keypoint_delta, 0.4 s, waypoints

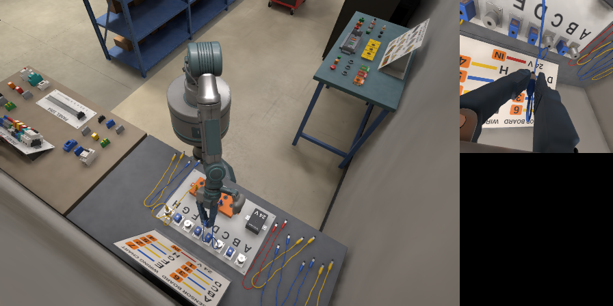R -25 1043 343, -5 85 -53, 91 -18 -38, 12. Base. Camera 1254, 4 84 55, 100 -5 0

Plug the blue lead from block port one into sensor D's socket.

R521585484479504519456512522 B500500500
